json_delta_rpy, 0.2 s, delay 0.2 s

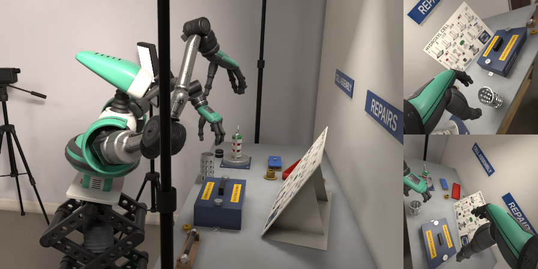R 435 -245 423, 0 -1 -100, 91 42 0, 96, tips 15 -12 123, 21 106 124, 4 106 125, -13 107 122, -28 104 102. L 428 19 181, 0 1 -100, -73 69 1, 66, tips 15 -7 125, 23 -87 126, 6 -88 125, -10 -40 66, -21 -39 60. Base. Camera 253 -1455 629, 9 96 -28, 100 -9 1

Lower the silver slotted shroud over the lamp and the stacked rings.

{"left": {"position": {"x": 0.1, "y": 0.4, "z": -1.3}}}
